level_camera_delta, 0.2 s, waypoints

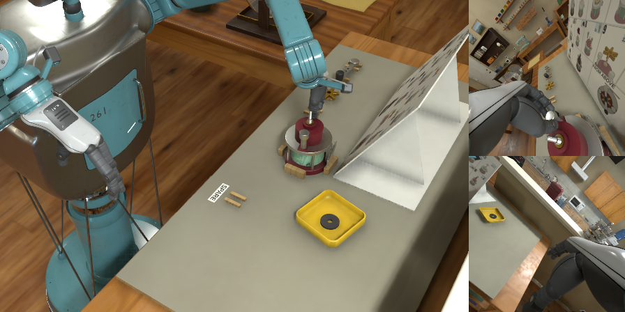R -247 629 640, 0 100 0, 83 0 -55, 96, tips 15 -12 123, 21 106 124, 4 106 125. L 156 812 1019, 0 100 0, -25 0 -97, 15, tips 16 -32 124, 24 -62 125, 6 -61 125. Base. Camera 944, -2 68 73, 100 3 0

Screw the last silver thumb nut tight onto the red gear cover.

R500500500t500500500 L500500500500556500485t501487496i499507498m500505498 B500500500
